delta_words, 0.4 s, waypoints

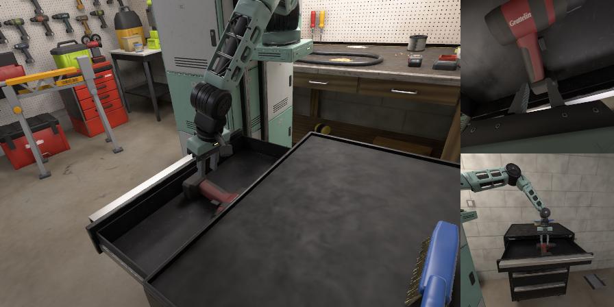R -106 432 674, -18 97 18, -71 0 -70, 34. Camera 1396, -5 50 87, 100 9 0

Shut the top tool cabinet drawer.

R left 74 up 23 away 57 tipnear 7 ccw 3 tipright 8 close 19
